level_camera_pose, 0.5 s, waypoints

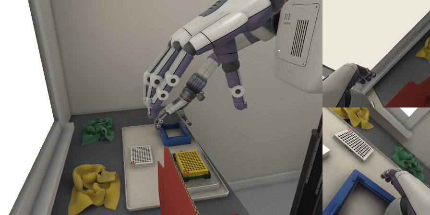R 50 480 914, 0 100 0, -98 0 -22, 96, tips 15 -29 113, 21 122 113, 4 123 114, -13 124 111, -29 119 90. L 48 114 288, 0 100 0, 100 0 2, 96, tips 15 12 123, 21 -106 124, 4 -106 125, -12 -107 122, -28 -104 102. Base. Camera 535, -1 39 92, 100 1 0
R513620478500600500402500478096t500500500i500500500m500500500r500500500l500500500 L512528322500600500600500502096t500500500i500500500m500500500r500500500l500500500 B500500500

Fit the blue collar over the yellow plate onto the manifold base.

R513627478501600500402501478096t500504503i500494504m500495504r500494505l501495505
